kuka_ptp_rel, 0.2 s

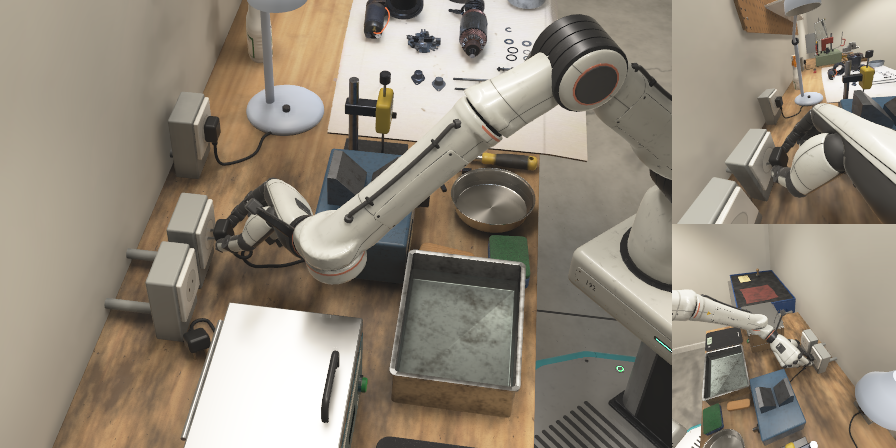R joints 19 38 93 -94 70 162, 642 -439 99, 47 -57 -68, -73 -68 6, 13, tips 22 45 176, 21 94 177, 9 64 89, -14 61 79, -31 60 72. Torso joints 532. Camera 1182 608 1245, -42 -58 -69, -81 59 0

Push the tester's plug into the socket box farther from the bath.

PTP_REL {A1 -0.06, A2 0.04, A3 0.02, A4 0.07, A5 0.14, A6 0.25}
GRIP(0.0)
